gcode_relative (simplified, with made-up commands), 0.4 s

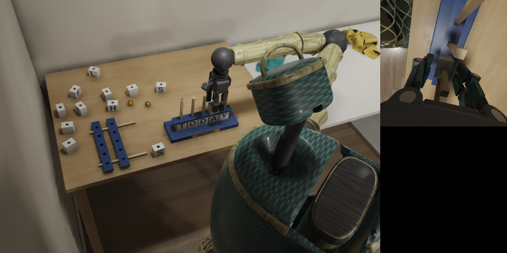R 450 -339 133, 0 0 -100, 85 -52 0, 56. Base. Camera -58 623 1178, 36 -56 -75, -80 -60 6

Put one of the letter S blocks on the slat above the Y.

G91 G1 X0.7 Y-0.3 Z11.3
